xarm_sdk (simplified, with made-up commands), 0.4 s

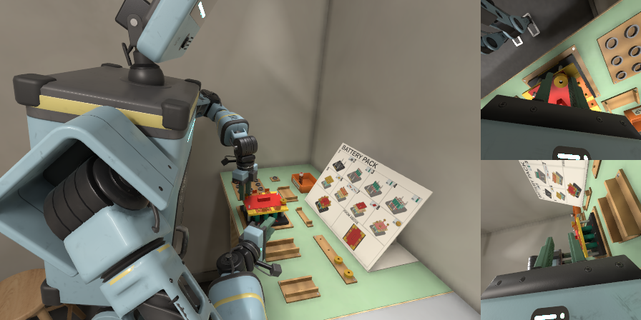R 326 70 131, 60 80 0, 0 0 -100, 28. L 272 317 95, 0 0 -100, 62 78 0, 32. Base. Camera 183 -563 633, 7 91 -40, 100 -8 0
right.set_servo_cartesian([325.8, 70.2, 131.3, -90.1, -0.2, -37.2])
right.set_gripper_position(219)
left.set_servo_cartesian([271.6, 316.8, 95.4, 179.8, -0.1, 141.6])
left.set_gripper_position(244)
base.move(0.0, 0.0, 0.0)

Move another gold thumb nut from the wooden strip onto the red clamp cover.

right.set_servo_cartesian([325.9, 70.2, 131.5, -90.1, -0.2, -37.2])
left.set_servo_cartesian([298.6, 287.1, 123.3, 179.8, -0.1, 149.7])
base.move(-0.1, 0.0, 0.0)
